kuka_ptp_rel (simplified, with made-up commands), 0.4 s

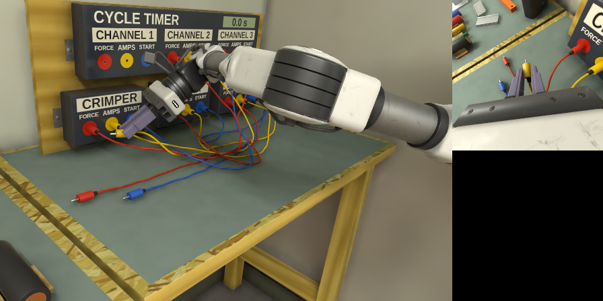R joints -37 105 97 91 125 93 -101, 902 45 106, 52 57 -64, 74 -68 -1, 15. Torso joints 626. Base. Camera 474 673 378, 29 -88 -38, -93 -35 9

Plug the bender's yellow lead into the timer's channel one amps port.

PTP_REL {A1 -6.21, A2 2.99, A3 -5.94, A4 4.81, A5 -2.58, A6 -9.67, A7 13.51}
GRIP(0.1)
